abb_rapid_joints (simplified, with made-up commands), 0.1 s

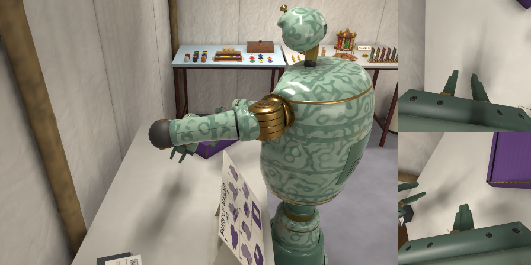R joints 39 25 -60 105 61 -73 72, 443 5 135, 32 53 -78, 28 -84 -46, 0. L joints 83 41 -108 109 70 -83 45, 485 203 144, 41 11 -90, -78 -46 -41, 30. Torso joints 419. Base. Camera -403 1007 982, 59 -63 -51, -74 -67 -3
T_ROB_R: MoveAbsJ [38.7,24.9,-60.1,105.1,60.7,-72.9,71.5], v10, fine, tool0;
T_ROB_R: g_MoveTo 0.0;
T_ROB_L: MoveAbsJ [83.0,41.0,-108.3,108.7,70.0,-82.6,44.6], v10, fine, tool0;
T_ROB_L: g_MoveTo 30.3;
Set_torso [418.9];
Set_base [0.0,0.0,0.0];

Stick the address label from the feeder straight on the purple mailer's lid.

T_ROB_R: MoveAbsJ [38.7,24.9,-60.1,105.2,60.7,-73.0,71.6], v10, fine, tool0;
T_ROB_R: g_MoveTo 0.2;
T_ROB_L: MoveAbsJ [81.9,45.3,-112.2,115.1,63.8,-93.9,60.3], v300, fine, tool0;
T_ROB_L: g_MoveTo 38.3;
